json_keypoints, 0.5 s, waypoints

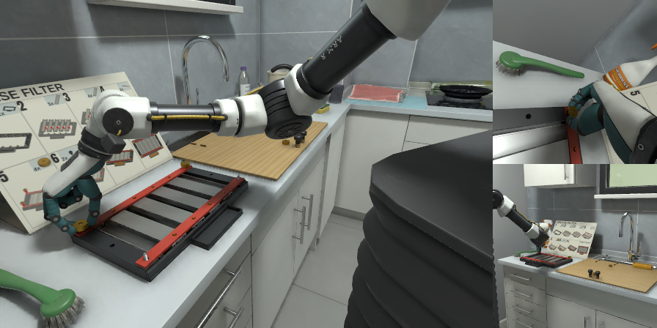R 481 -471 44, -1 1 -100, 100 10 -1, 16, tips 15 32 123, 24 64 126, 6 63 125, -10 40 61, -21 39 55. Base. Camera 359 48 359, -36 -83 -43, -91 40 -2
{"arm": {"points": [482.0, -471.4, 163.5, 463.1, -472.4, 43.6, 499.3, -468.9, 43.4], "thumb": [15.0, 31.8, 123.4], "index": [23.7, 63.6, 125.6], "middle": [5.7, 62.8, 125.0], "ring": [-9.7, 39.7, 60.8], "little": [-20.6, 39.2, 54.9]}, "base": [0.0, 0.0, 0.000]}

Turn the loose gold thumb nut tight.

{"arm": {"points": [481.6, -469.2, 163.5, 475.4, -460.2, 43.5, 488.7, -477.4, 43.5], "thumb": [17.0, 48.7, 117.9], "index": [21.8, 53.5, 122.7], "middle": [5.7, 54.7, 121.9], "ring": [-9.6, 40.2, 57.4], "little": [-21.0, 40.3, 51.4]}}
